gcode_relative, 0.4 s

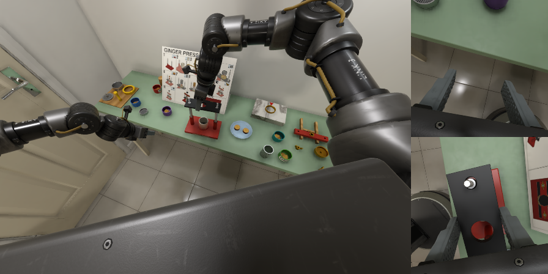R 576 -88 190, 9 18 -98, 90 -44 0, 55. L 557 195 76, 46 -27 -85, -50 -87 0, 65. Base. Camera 117 -15 649, 51 -11 -85, -21 -98 0

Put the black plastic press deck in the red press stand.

T1 G91 G1 X0.1 Y-0.5 Z-55.4 A0.0 B0.0 C0.0 S44.0
